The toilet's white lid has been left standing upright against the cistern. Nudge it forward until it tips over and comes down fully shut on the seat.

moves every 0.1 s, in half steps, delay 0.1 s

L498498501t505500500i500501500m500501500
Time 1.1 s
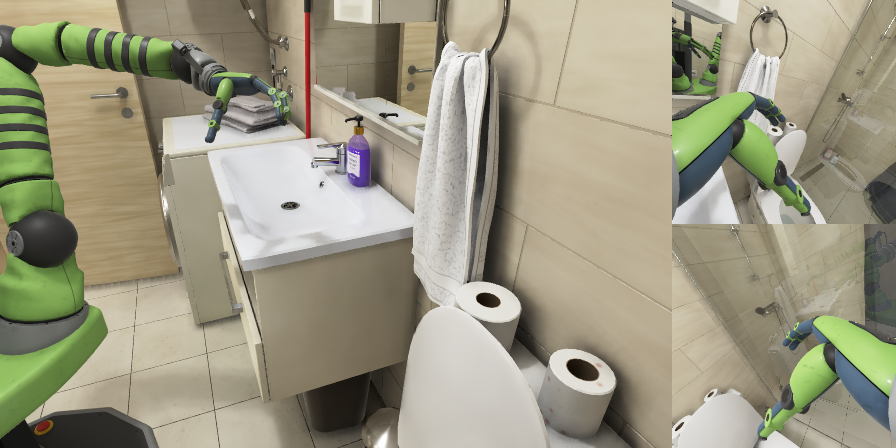C528 R425545280576552538554480418118t515472641i523610644m506610644e275513299 L455550441519557420403526495118t515527641i523390644m506390644e326520485

Lt514496502i500513502m500516501
R498498501 Lt514498500i502516502
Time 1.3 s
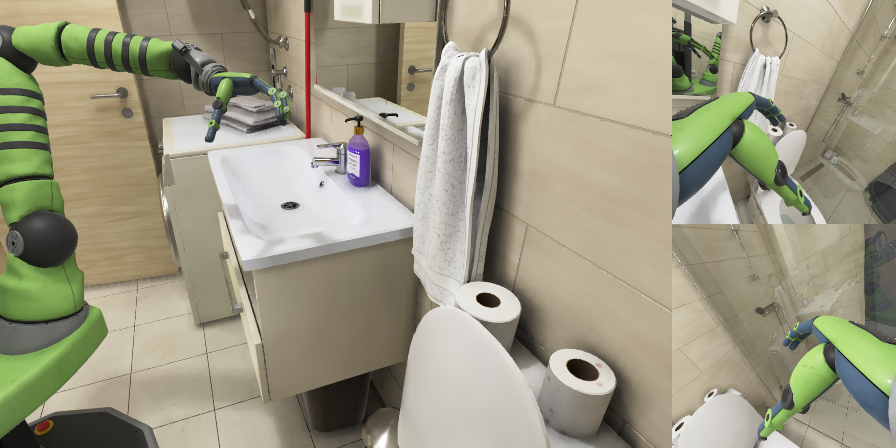C528 R425545280576552538554480418118t515472641i523610644m506610644e275513299 L455550441519557420403526495118t518527641i523391644m506391644e326520485

Lt513498500i503516502m501516500
R498498499 L499500498t514495501i501516501m500514500
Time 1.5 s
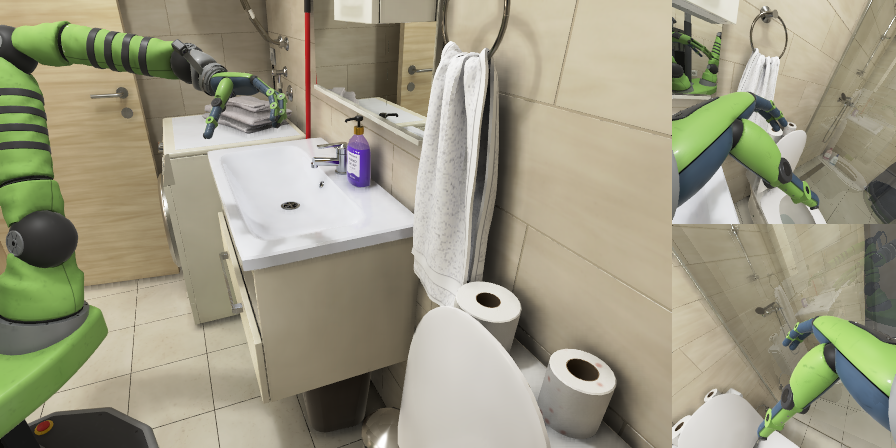C528 R425545280576552538554480418118t515472641i523610644m506610644e275513299 L455550441519557420403526495106t529525642i524403646m506404645e326520485

Lt514484504i499516500m500513500
Lt514475504i498516499m500512500
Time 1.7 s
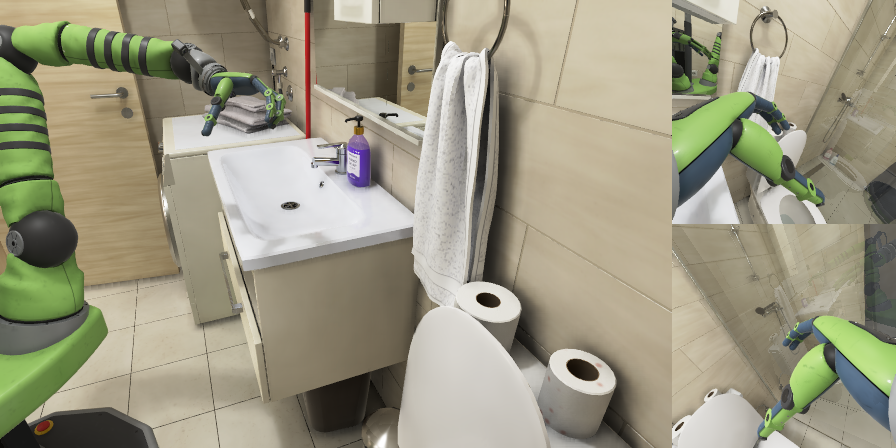C528 R425545280576552538554480418118t515472641i523610644m506610644e275513299 L455550441519557420403526495095t537523642i525413646m506413644e326520485

Lt514471503i498514498m500512499
L498498501t513469501i499510498m500512499
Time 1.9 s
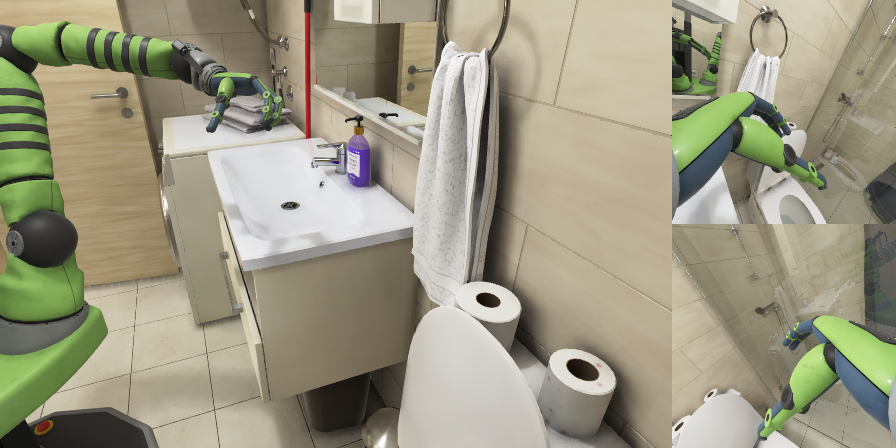C528 R425545280576552538554480418118t515472641i523610644m506610644e275513299 L455550441519557420403526495069t546506645i524423646m506420644e326520485

Lt511469499
Lt509468496m500505500
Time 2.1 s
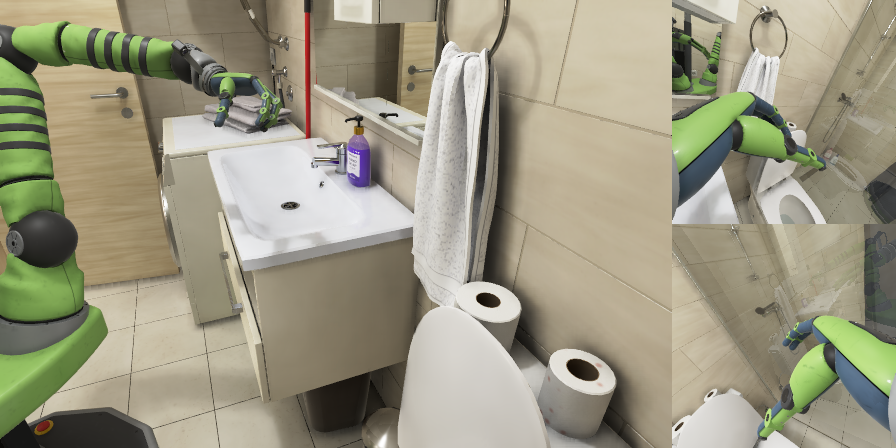C528 R425545280576552538554480418118t515472641i523610644m506610644e275513299 L455550441519557420403525495042t555487646i523430644m506428644e326520485

Lt507469494
Lt505469492
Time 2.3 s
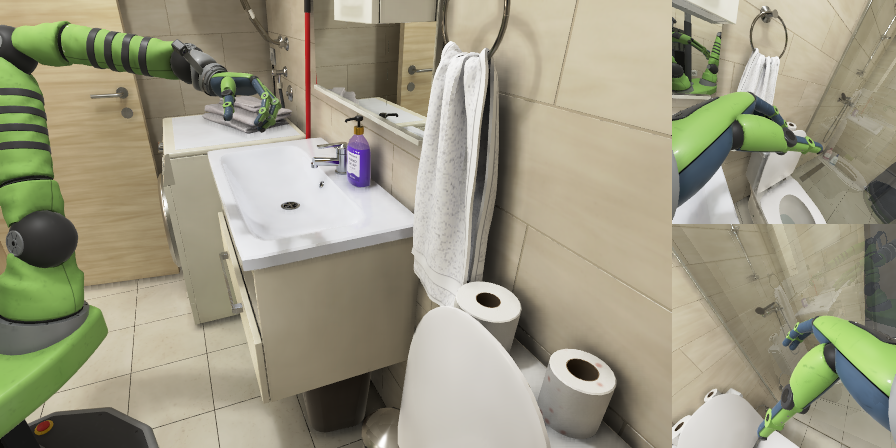C528 R425545280576552538554480418118t515472641i523610644m506610644e275513299 L455550441519557420403525495021t561467643i523431644m506431644e326520485

Lt503469490
Lt500470488
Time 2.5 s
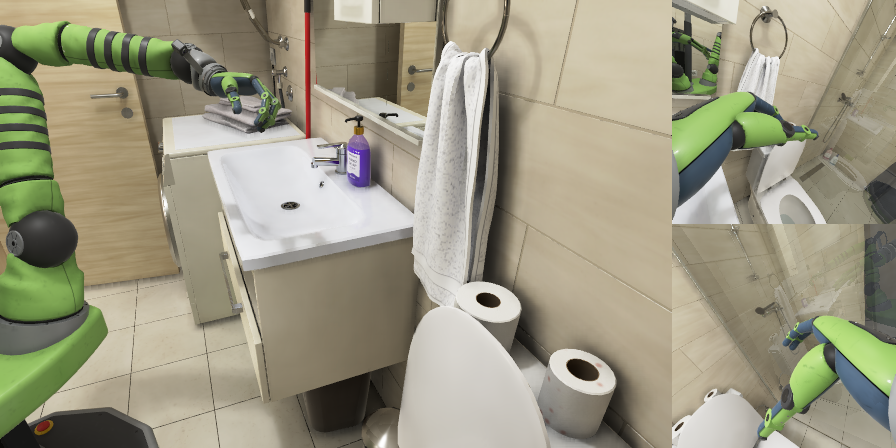C528 R425545280576552538554480418118t515472641i523610644m506610644e275513299 L455550441519557420403525495001t565447638i523431644m506431644e326520485

Lt498472487
Lt496473485
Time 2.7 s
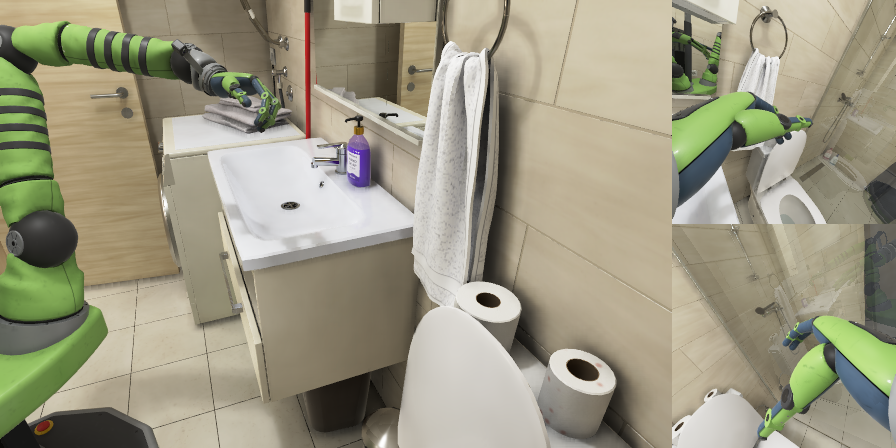C528 R425545280576552538554480418118t515472641i523610644m506610644e275513299 L455550441519557420403526495000t565428631i523431644m506431644e326520485

Lt494475484
Lt496483487
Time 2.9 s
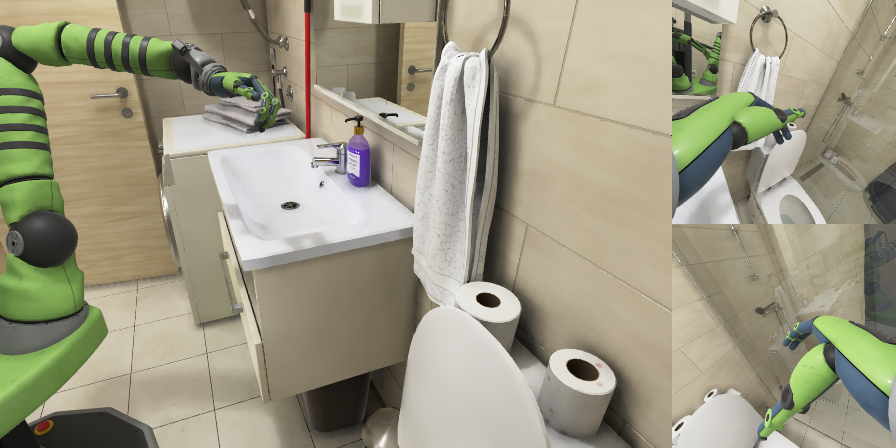C528 R425545280576552538554480418118t515472641i523610644m506610644e275513299 L455550441519557420403526495000t563411622i523431644m506431644e326520485

L498498499t498489491
Lt501495494
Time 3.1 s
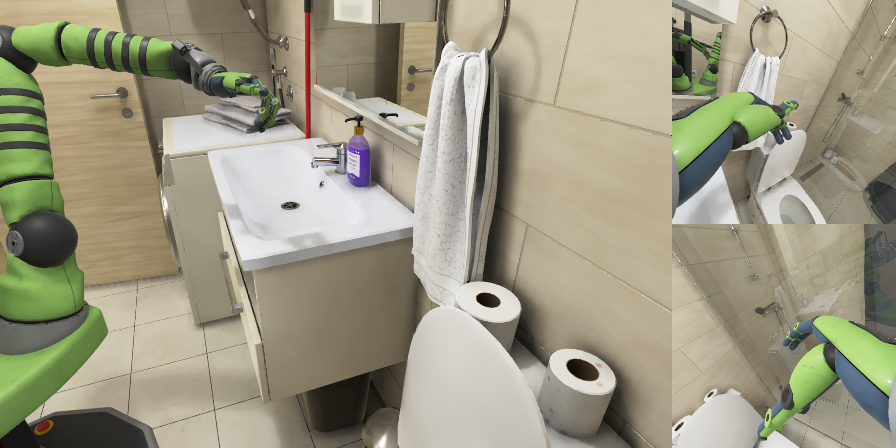C528 R425545280576552538554480418118t515472641i523610644m506610644e275513299 L455550441519557420403526495000t560399613i523431644m506431644e326520485

Lt502497496
Lt502498496
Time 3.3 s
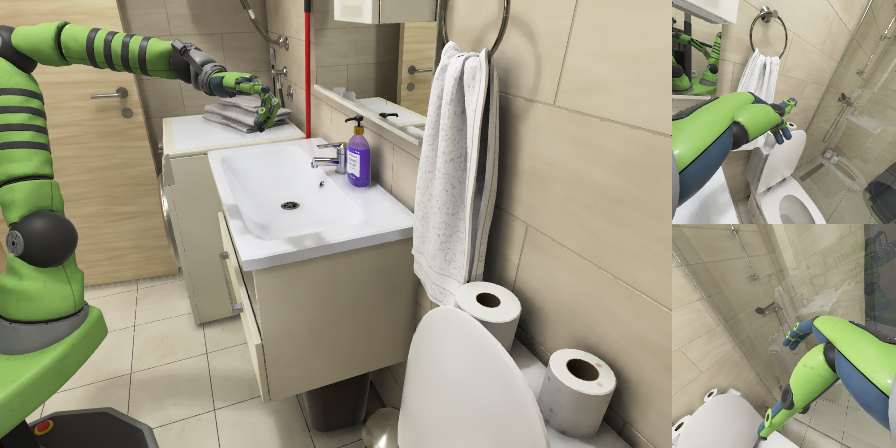C528 R425545280576552538554480418118t515472641i523610644m506610644e275513299 L455550441519557420403526495000t560396609i523431644m506431644e326520485

Lt503498497
L503500497502500499500t503498497
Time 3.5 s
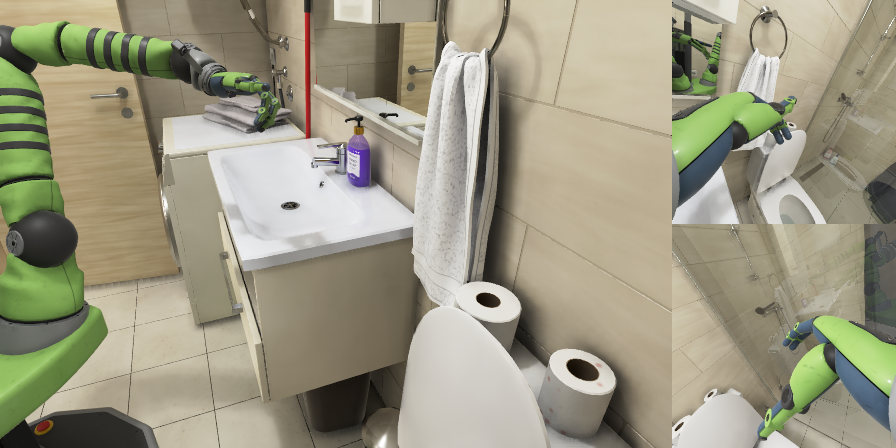C528 R425545280576552538554480418118t515472641i523610644m506610644e275513299 L455550441519557420403526495000t562395607i523431644m506431644e326520485

L521506485506500498500t503499497
L543512468511502495500t503499497
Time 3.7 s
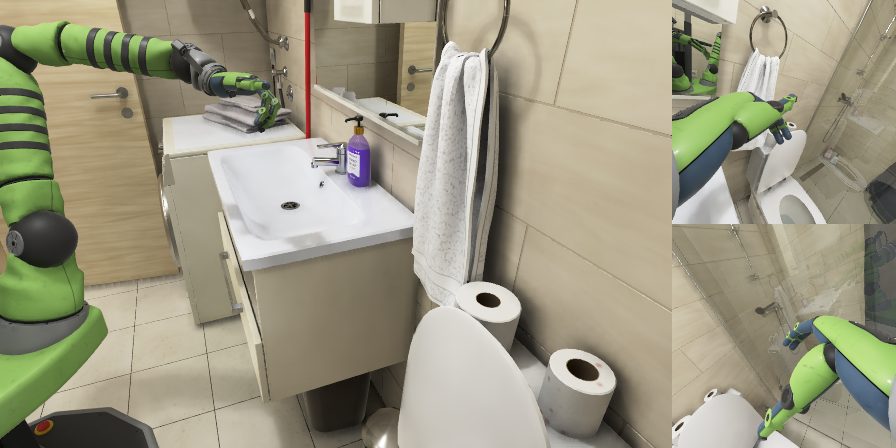C528 R425545280576552538554480418118t515472641i523610644m506610644e275513299 L456550441519557420403526495000t564394605i523431644m506431644e326520485

L568522450519502492500t503499497
L587528436524502489500t503499497
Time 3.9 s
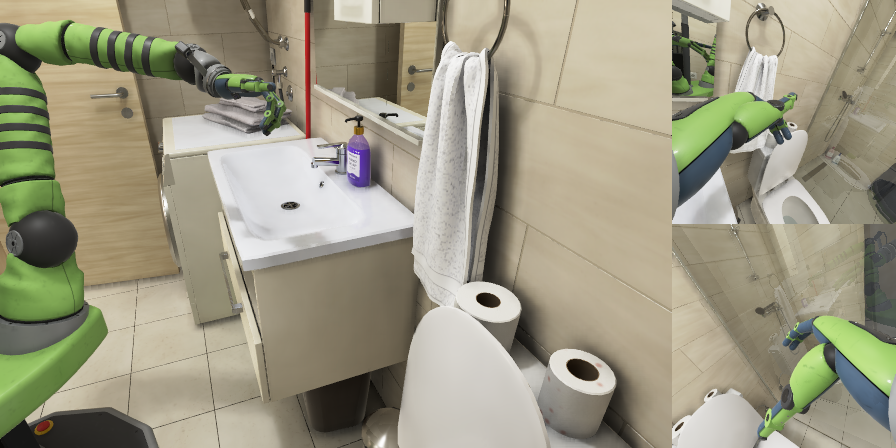C528 R425545280576552538554480418118t515472641i523610644m506610644e275513299 L459551438519559422404527497000t566393603i523431644m506431644e329519484

L599532426528500487500t502498496
L603536420527500486500t502498496
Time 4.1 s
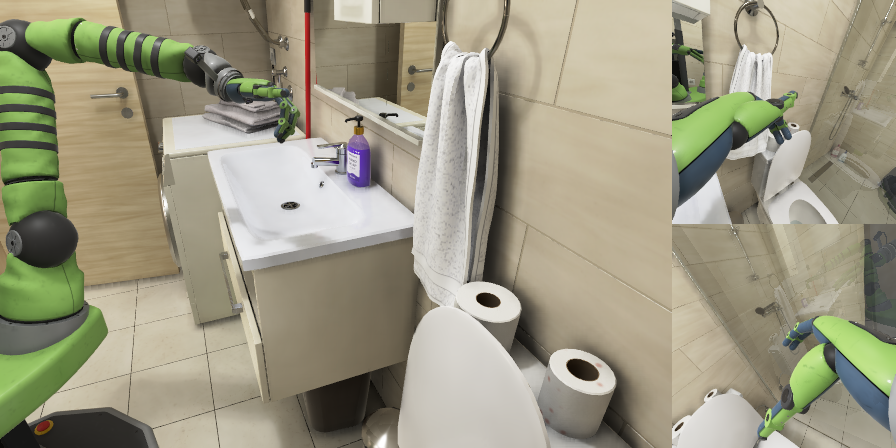C528 R425545280576552538554480418118t515472641i523610644m506610644e275513299 L467554433521564426405530500000t568392601i523431644m506431644e336517483

L605536418529498485500t502498496
L607538417529496485500t502498497
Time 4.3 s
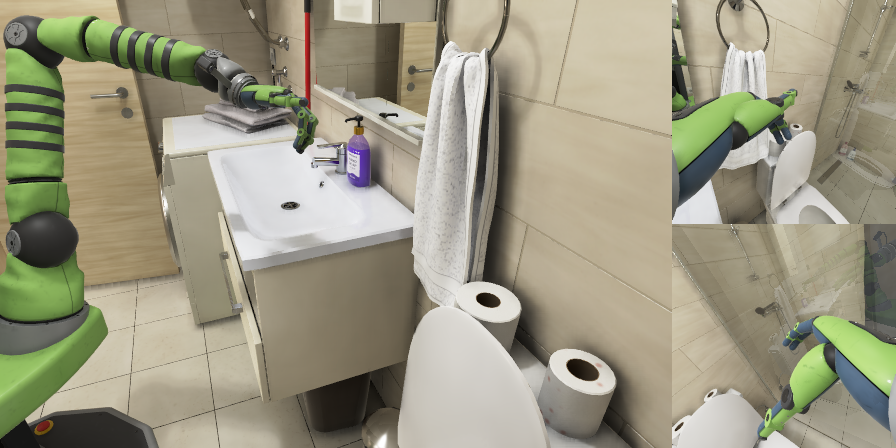C528 R425545280576552538554480418118t515472641i523610644m506610644e275513299 L476557427523569432406534503000t569391598i523431644m506431644e345516480

L605540418529496485500t502498497
L605540418529494485500t502498496
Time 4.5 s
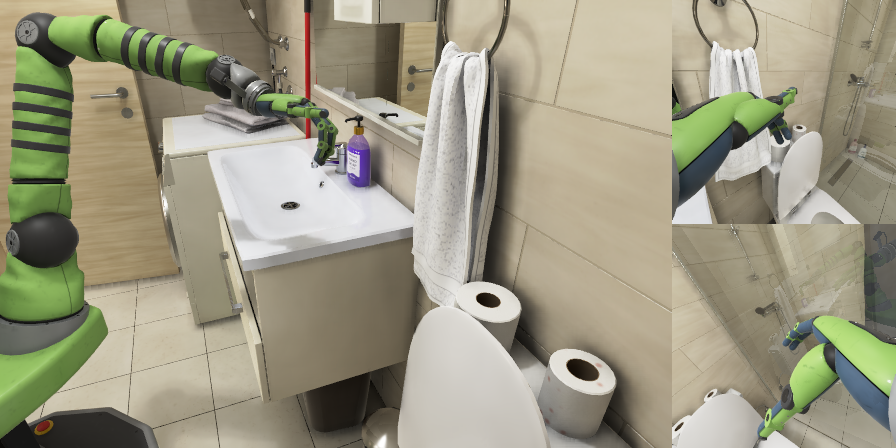C528 R425545280576552538554480418118t515472641i523610644m506610644e275513299 L486561420527574438407537505000t571390596i523431644m506431644e354514476

L605542418528494483500t502499496
L602542417526492484500t502499497
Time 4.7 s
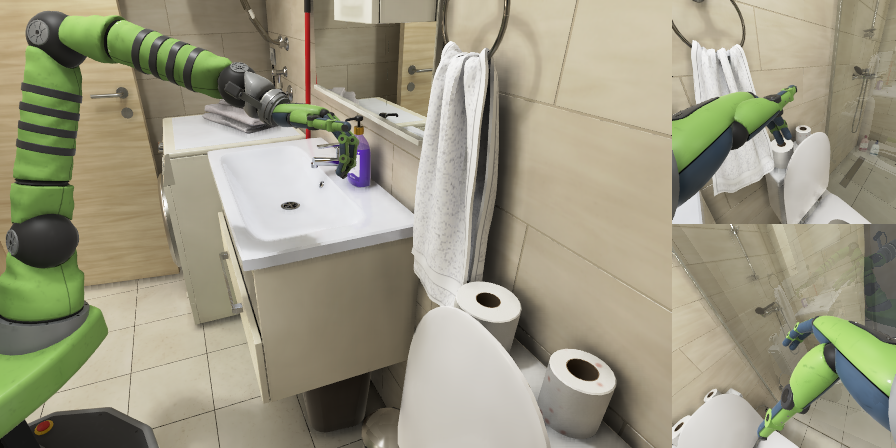C528 R425545280576552538554480418118t515472641i523610644m506610644e275513299 L495565414530578445409540507000t572388594i523431644m506431644e363514471

L602544417527490486500
L600546417527488486500
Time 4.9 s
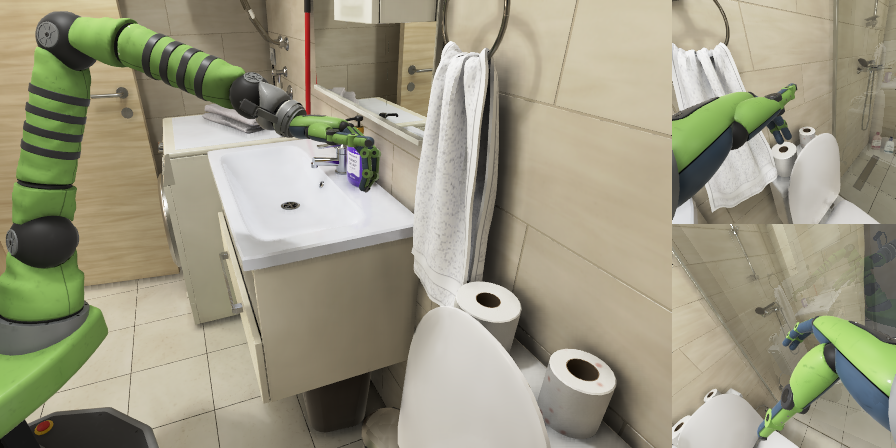C528 R425545280576552538554480418118t515472641i523610644m506610644e275513299 L504569407535580452411544508000t573388592i523431644m506431644e372514464

L600548417525488486500
L598552418525486486500
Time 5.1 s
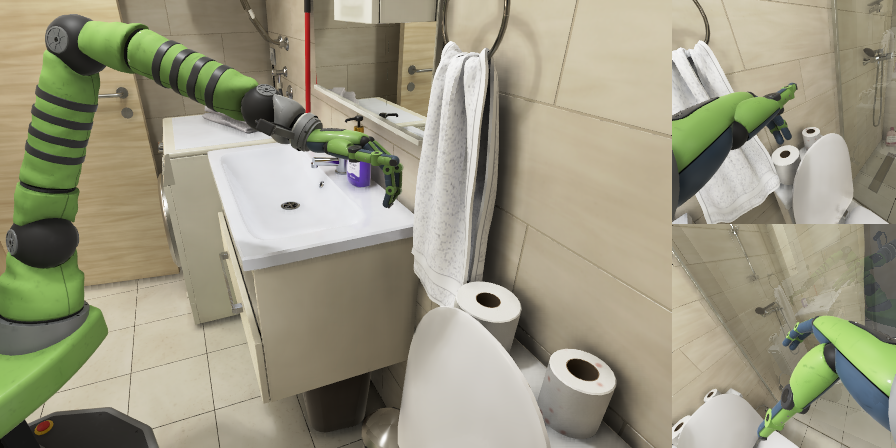C528 R425545280576552538554480418118t515472641i523610644m506610644e275513299 L513573400539583460412546509000t574388592i523431644m506431644e380515457

L598554418523484487500
L596556416521484487500
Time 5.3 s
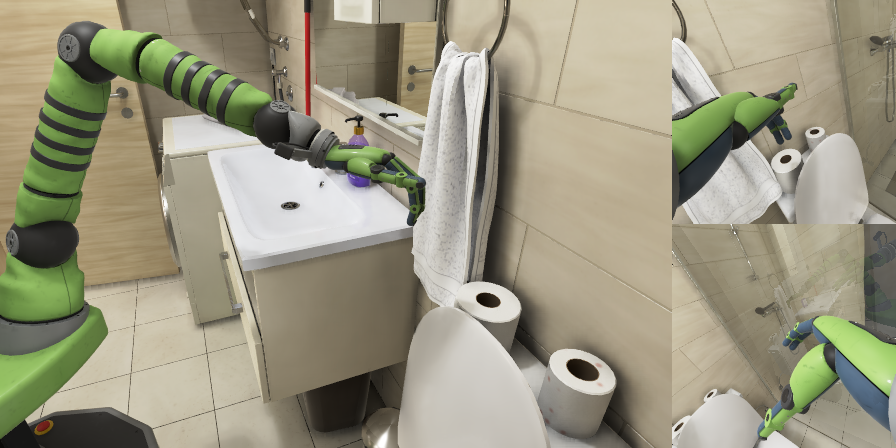C528 R425545280576552538554480418118t515472641i523610644m506610644e275513299 L522578394544584467413549509000t574388592i523431644m506431644e388518451

L594562419521482485500
L591568422519482486500
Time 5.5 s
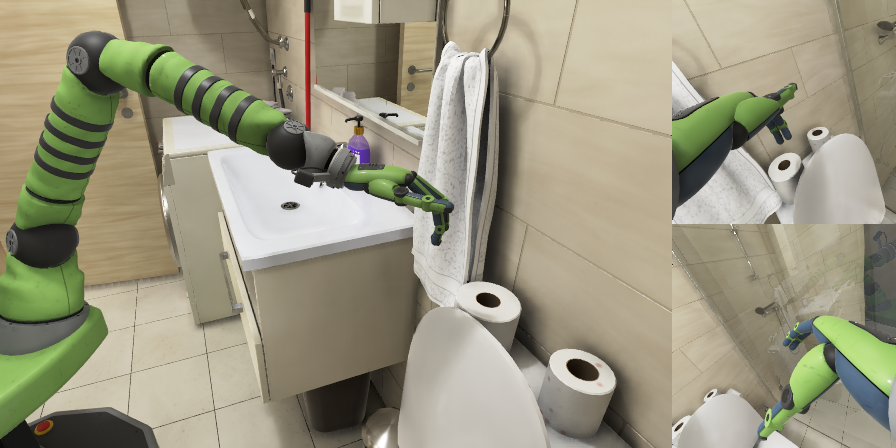C528 R425545280576552538554480418118t515472641i523610644m506610644e275513299 L531583388548584475414551508000t574388592i523431644m506431644e396521442

L587574428517482487500
L580578432515482489500
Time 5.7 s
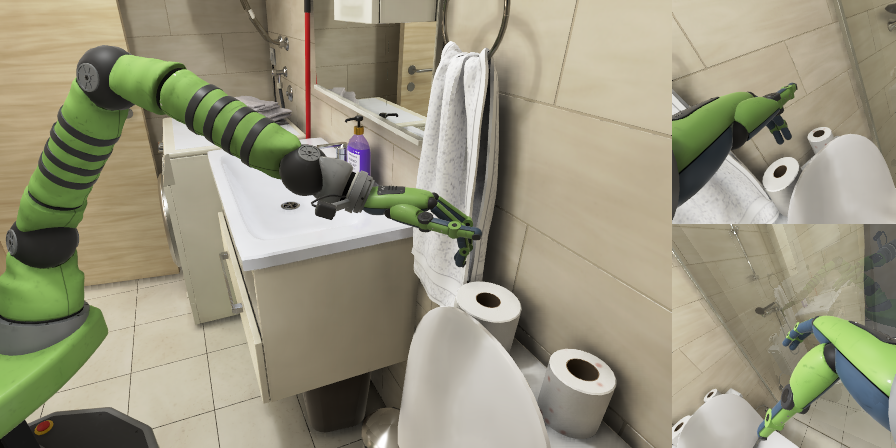C528 R425545280576552538554480418118t515472641i523610644m506610644e275513299 L539589381552584482416554507000t574388592i523431644m506431644e404526434

L568580442514484490500
L554582450512486492500
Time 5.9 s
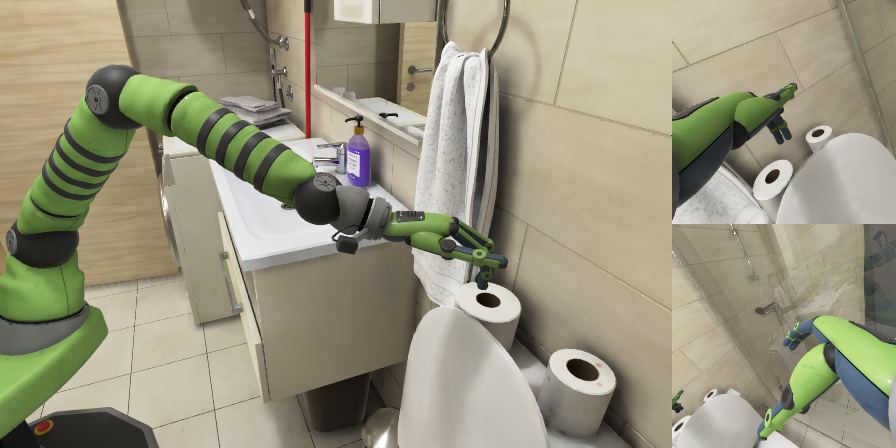C528 R425545280576552538554480418118t515472641i523610644m506610644e275513299 L546596376555583489417556505000t574388592i523431644m506431644e410532425

L539580465509492495500
L528576475506494500500
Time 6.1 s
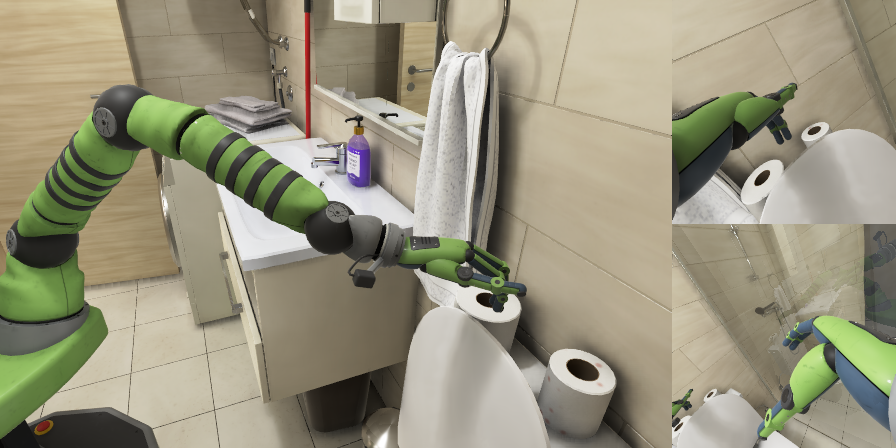C528 R425545279576552538554480418118t515472641i523610644m506610644e275513299 L550603372557582494418557504000t574388592i523431644m506431644e415539418

L516564485505496503500e530546476
L507550489e523534485
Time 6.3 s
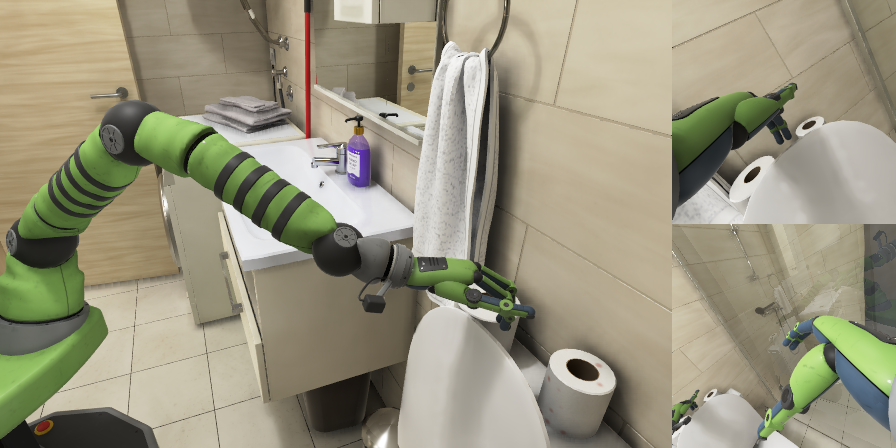C528 R425545280576552538554480418118t515472641i523610644m506610644e275514299 L553610370557582496418557504000t574388592i523431644m506431644e418544414

L501530496
hold
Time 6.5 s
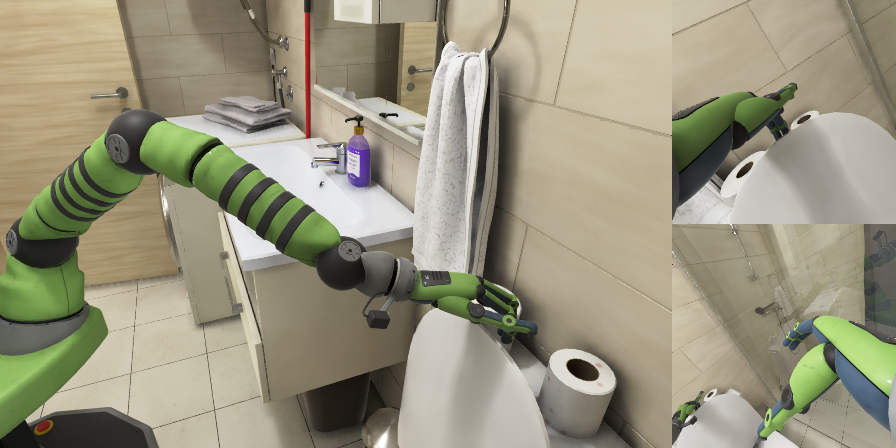C528 R425545280576552538554480418118t515472641i523610644m506610644e275513299 L553614369556583497417556504000t574388592i523431644m506431644e420547412

L499504502
R499498502
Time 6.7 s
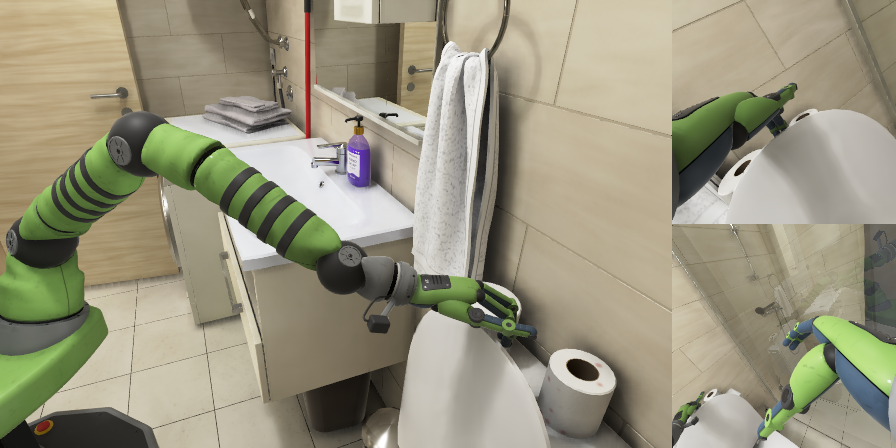C528 R425545280576552538554480418118t515472641i523610644m506610644e275514299 L553615369556583497417556503000t574388592i523431644m506431644e421548412

hold
hold
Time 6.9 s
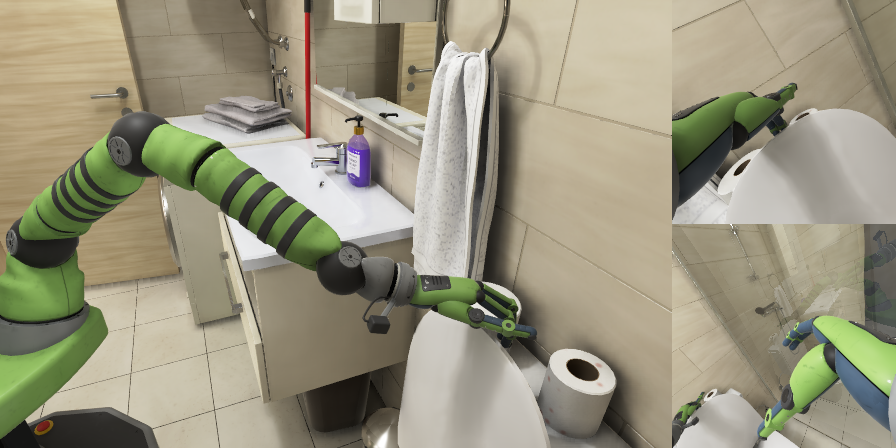C528 R425545280576552538554480418118t515472641i523610644m506610644e275514299 L553616369556583497417556504000t574388592i523431644m506431644e421548412

hold
hold
L499496502
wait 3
L484496496501500502500
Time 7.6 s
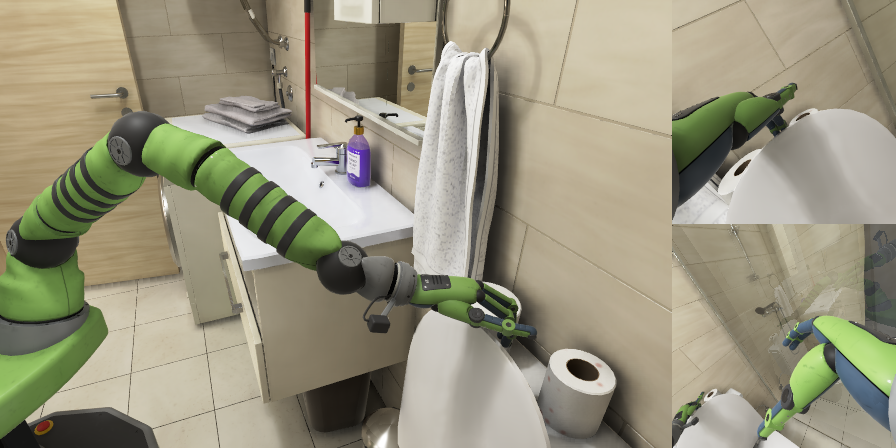C528 R425545280576552538554480418118t515472641i523610644m506610644e275513299 L553615370556583497417556504000t574388592i523431644m506431644e421548412

L470496492501502502500
L459496488
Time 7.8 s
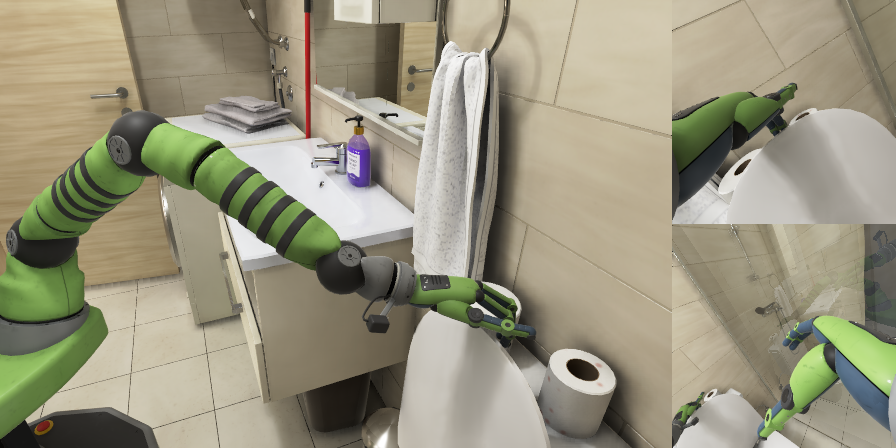C528 R425545280576552538554480418118t515472641i523610644m506610644e275513299 L553615369556583497417556504000t574388592i523431644m506431644e421548412

L452498485501504502500
L442500480
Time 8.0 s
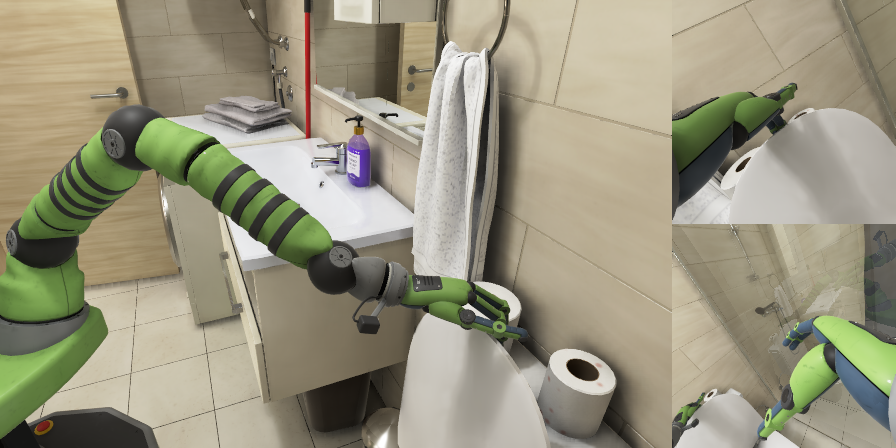C528 R425545280576552538554480418118t515472641i523610644m506610644e275513299 L549615368555583497417556504000t574388592i523431644m506431644e419546412

L432502477501504502500i500501500
L428502476501504502500i500502500
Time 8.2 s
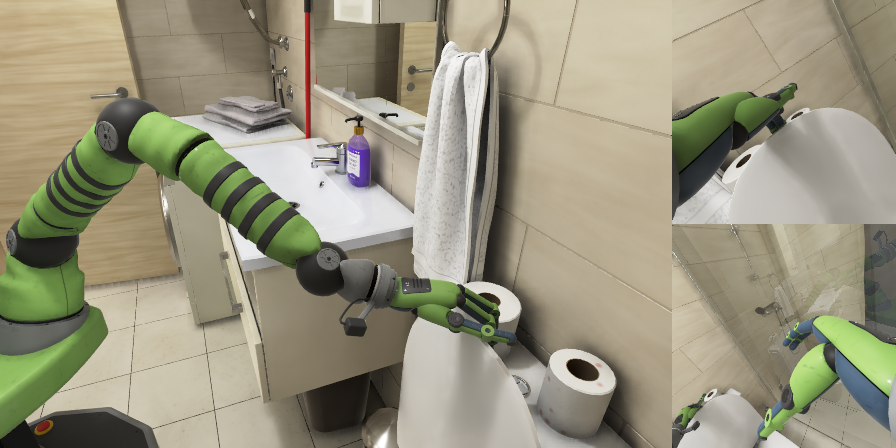C528 R425545280576552538554480418118t515472641i523610644m506610644e275513299 L544615366555583497417555505000t574388592i523431644m506431644e417543413

L428504476499504504500i500503499
L428504476499504504500i500502500
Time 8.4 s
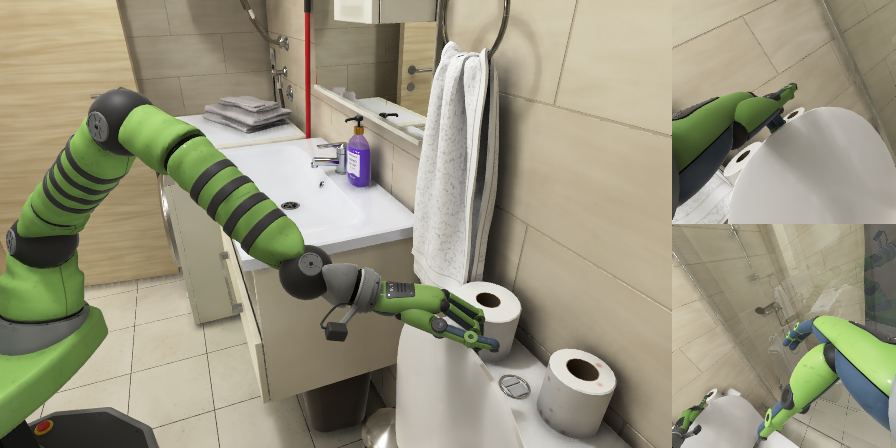C528 R425545280576552538554480418118t515472641i523610644m506610644e275514299 L538616364555584496417555506000t574388592i523432644m506431644e415540414

L428504476i500499500
L430504477501504502500
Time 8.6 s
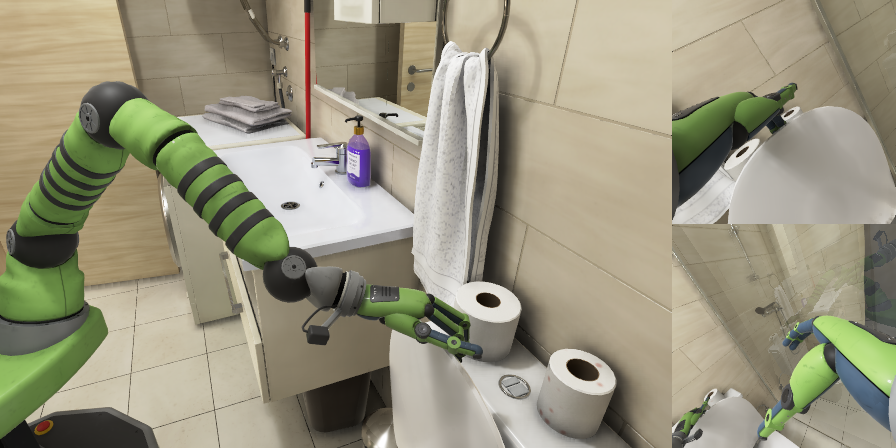C528 R425545280576552538554480418118t515472641i523610644m506610644e275514299 L532616362554584495416554507000t574388592i523433644m506431644e412537414

L440502481
L459502488
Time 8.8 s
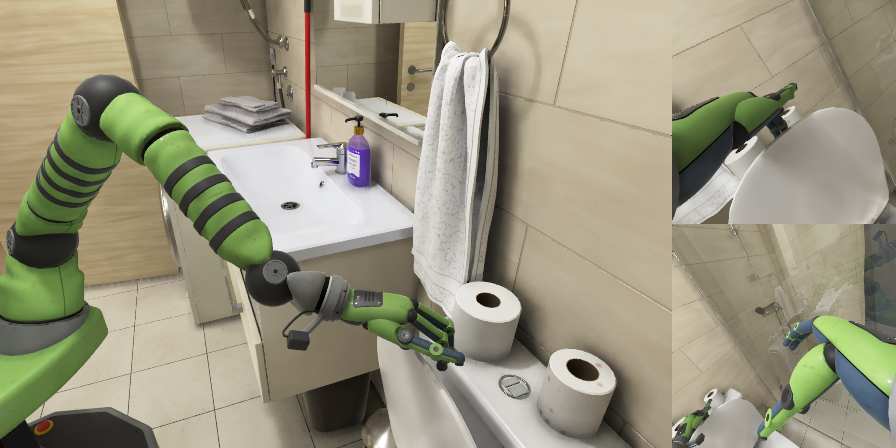C528 R425545280576552538554480418118t515472641i523610644m506610644e275513299 L527617360553584495416554508000t574388592i523432644m506431644e410535415

hold
hold
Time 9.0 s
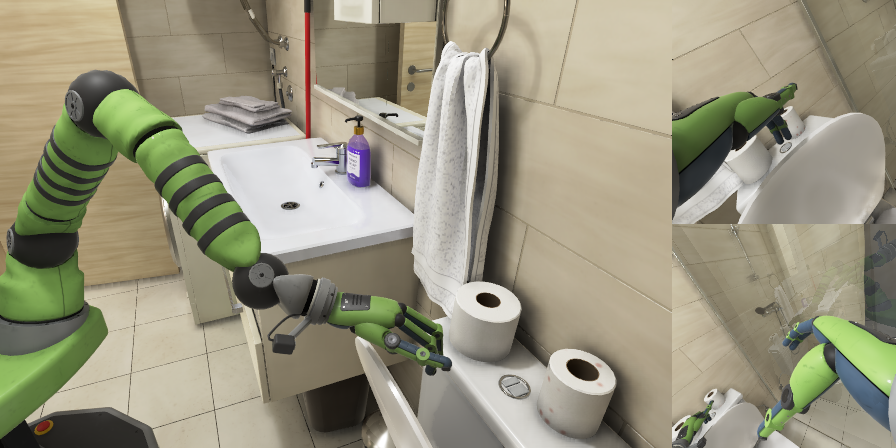C528 R425545280576552538554480418118t515472641i523610644m506610644e275513299 L523617359553585495416553509000t574388592i523431644m506431644e408533415

hold
hold
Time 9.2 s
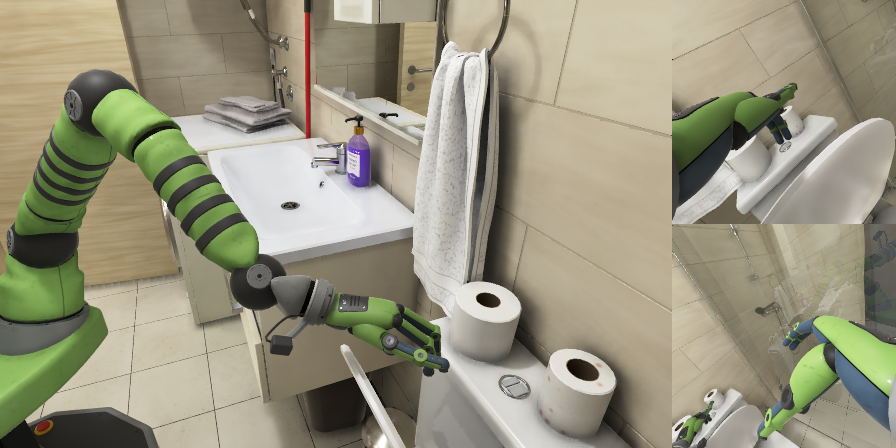C528 R425545280576552538554480418118t515472641i523610644m506610644e275513299 L523617358553585495416553509000t574388592i523431644m506431644e408533415

hold
L489470497t507514512i500510500m500510500
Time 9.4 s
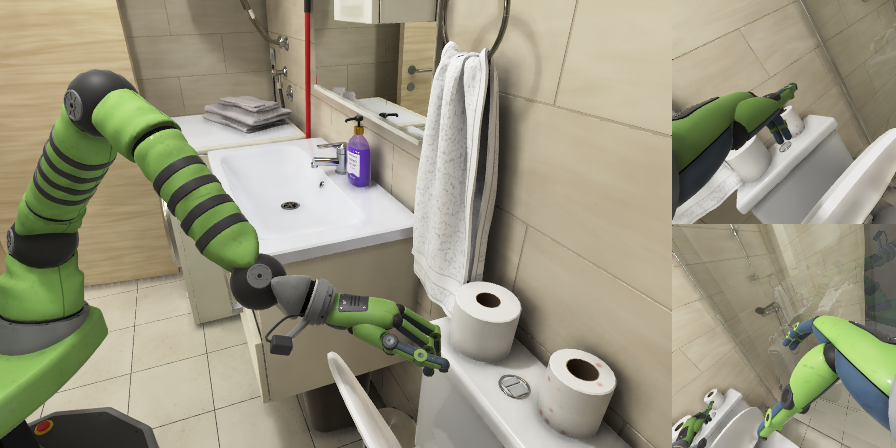C528 R425545280576552538554480418118t515472641i523610644m506610644e275513299 L523617358553585495416553509000t574388592i523431644m506431644e408533415

L477442494501502502500t504540533i500505500m500505500
L459414488501504502500t481567548i500497500m500497500
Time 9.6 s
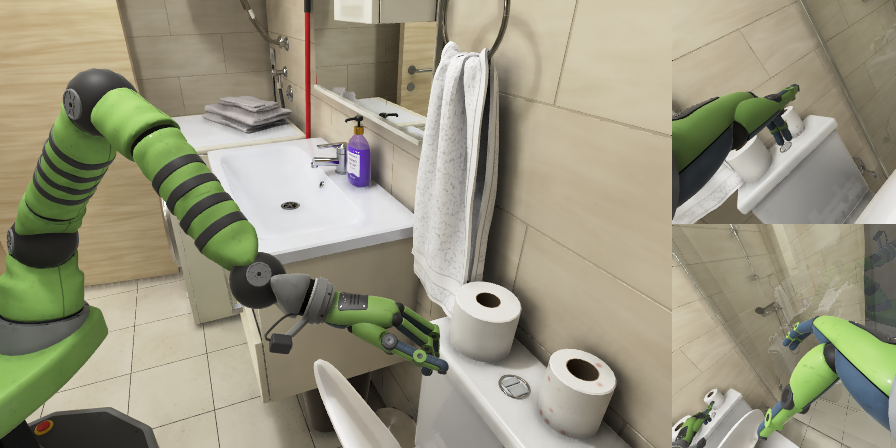C528 R425545280576552538554480418118t515472641i523610644m506610644e275513299 L522615358553585495416553509000t578395598i523436644m506437644e407532415

L447404485t442583543i500487500m500487500
L439406479499504502500t445569523i500484500m500483500
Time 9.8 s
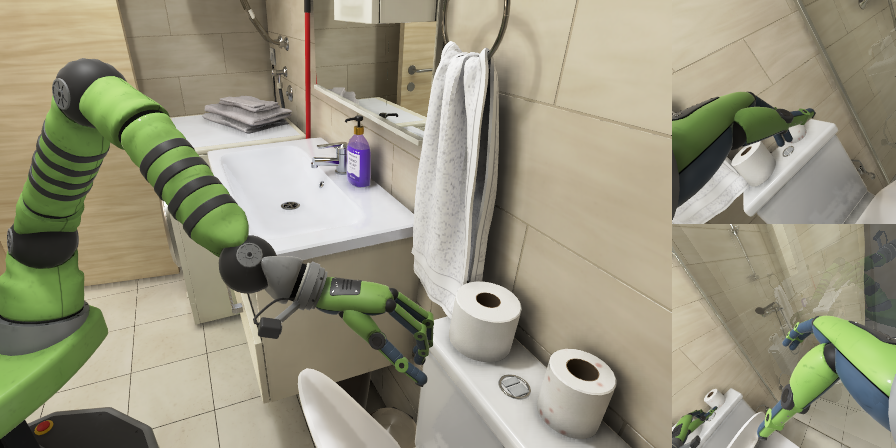C528 R425545280576552538554480418118t515472641i523610644m506610644e275513299 L519608357552585494415553510000t569439633i523433644m506434644e404529417

L439416479499504502500t462549504i500483500m500483500
L444432481t483532495i500483500m500483500
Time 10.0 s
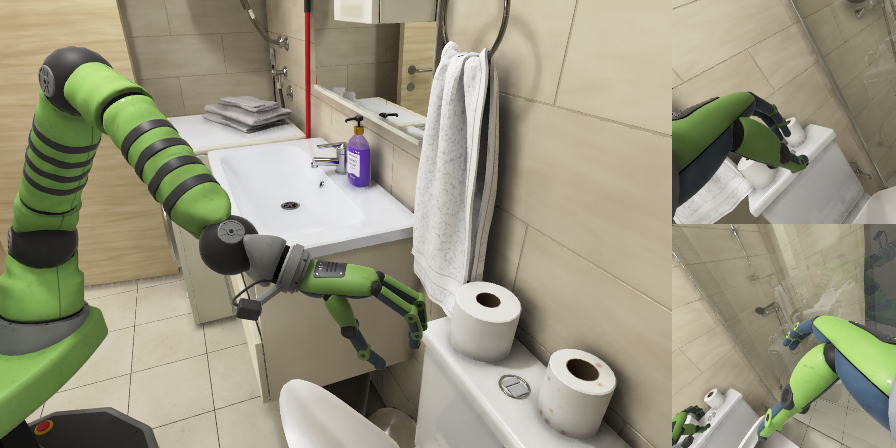C528 R425545280576552538554480418118t515472641i523610644m506610644e275513299 L514600355552585494415552510048t527485648i523423644m506422644e399525419

L454448485501502502500t492521497i500483500m500483500
L468468491t496515497i500483500m500483500
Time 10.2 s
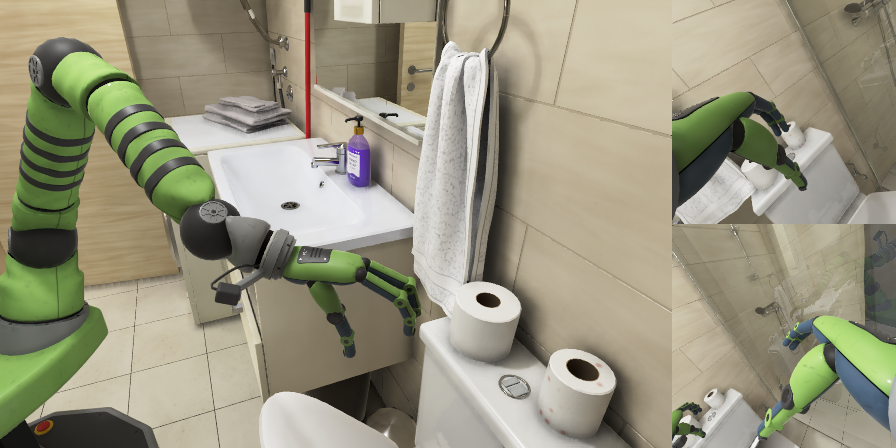C528 R425545280576552538554480418118t515472641i523610644m506610644e275513299 L509594353551586493415552511080t518506645i523411644m506411644e395522421

Lt498518496i500483500m500483500
Lt499516495i500487500m500487500
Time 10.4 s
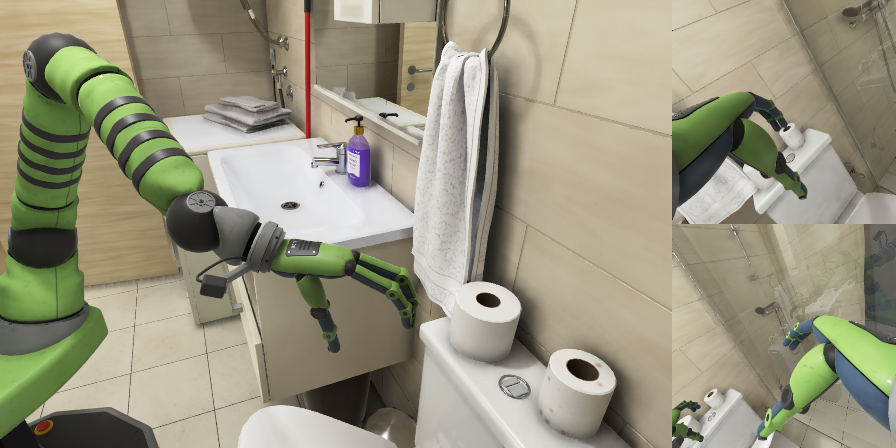C528 R425545280576552538554480418118t515472641i523610644m506610644e275513299 L506592353551586493415551512100t516515645i523400644m506400644e393520422

hold
Li500497499
